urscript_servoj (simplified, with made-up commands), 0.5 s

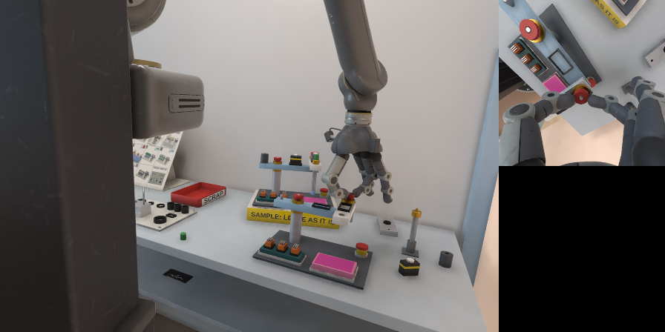R joints 43 45 -3 108 -3 31 -5, 429 -370 160, 1 -1 -100, 62 -78 2, 20, tips 0 -24 157, 30 96 176, 0 20 159, -30 95 176. Torso joints 914. Base. Camera -338 -290 385, 95 22 -21, 23 -97 4
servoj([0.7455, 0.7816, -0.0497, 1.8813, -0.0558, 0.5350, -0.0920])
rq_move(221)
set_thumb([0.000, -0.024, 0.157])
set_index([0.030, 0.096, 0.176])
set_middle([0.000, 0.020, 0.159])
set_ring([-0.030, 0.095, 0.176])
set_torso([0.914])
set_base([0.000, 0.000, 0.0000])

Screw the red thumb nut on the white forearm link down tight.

servoj([0.4933, 0.8205, -0.3428, 1.8739, 0.3084, 0.6022, 0.7060])
rq_move(246)
set_thumb([0.000, -0.018, 0.155])
set_middle([0.000, 0.011, 0.156])
set_ring([-0.030, 0.094, 0.176])
set_base([0.000, 0.000, 0.0002])
